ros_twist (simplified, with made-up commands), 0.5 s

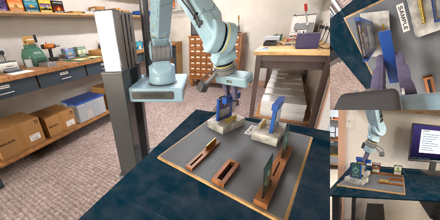R 368 -395 147, 22 26 -94, 77 -64 1, 16. Base. Camera 281 -1010 359, -20 90 -40, 98 18 -7

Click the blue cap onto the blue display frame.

twist: {linear: {x: -0.027, y: 0.093, z: 0.014}, angular: {x: 0.00, y: 0.01, z: -0.20}}
gripper: {position: 0.000}
cmd_vel: {linear: {x: 0.000, y: 0.000}, angular: {z: 0.000}}
